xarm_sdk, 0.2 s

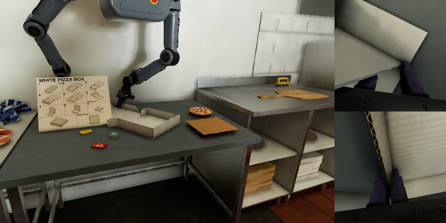R 366 -51 19, 34 23 -91, -40 91 8, 10. L 327 354 33, -23 25 -94, 97 3 -22, 41. Base. Camera -1005 526 461, 76 -57 -31, -59 -81 2
right.set_servo_cartesian([365.6, -50.9, 19.1, 175.0, 23.9, -158.3])
right.set_gripper_position(93)
left.set_servo_cartesian([327.3, 354.1, 32.7, -166.6, -14.6, 88.4])
left.set_gripper_position(371)
base.move(0.0, 0.0, 0.0)

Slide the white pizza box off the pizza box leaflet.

right.set_servo_cartesian([368.0, -82.2, 7.4, 180.1, 22.2, -157.5])
right.set_gripper_position(4)
left.set_servo_cartesian([319.8, 385.1, 31.4, -165.4, -18.7, 86.0])
left.set_gripper_position(362)
base.move(-0.1, 0.0, 0.0)
